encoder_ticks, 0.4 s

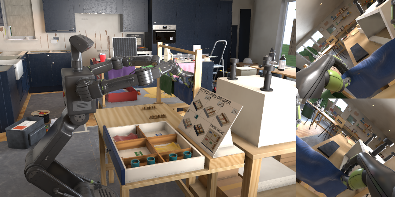R joints 106 23 -101 62 63 -51 53, 737 -144 309, 35 0 -94, 94 0 35, 3, tips 15 40 123, 24 56 125, 6 58 124, -10 42 58, -21 41 53. L joints 104 13 -99 51 68 -47 44, 751 69 307, 35 -4 -94, -93 13 -35, 7, tips 16 -38 123, 23 -60 125, 6 -60 124, -10 -42 58, -22 -41 52. Torso joints 377. Base. Camera -169 -1615 717, 36 89 -28, 93 -38 0
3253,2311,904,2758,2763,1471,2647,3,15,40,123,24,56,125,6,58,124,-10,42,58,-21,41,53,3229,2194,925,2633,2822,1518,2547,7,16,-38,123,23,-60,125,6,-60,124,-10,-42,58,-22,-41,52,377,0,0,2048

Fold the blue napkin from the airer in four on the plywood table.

3255,2311,905,2758,2765,1468,2645,0,15,44,122,23,53,124,6,55,123,-10,43,57,-21,41,52,3231,2195,926,2635,2822,1515,2546,0,16,-41,122,23,-57,124,6,-58,124,-10,-43,56,-21,-42,51,377,0,0,2048
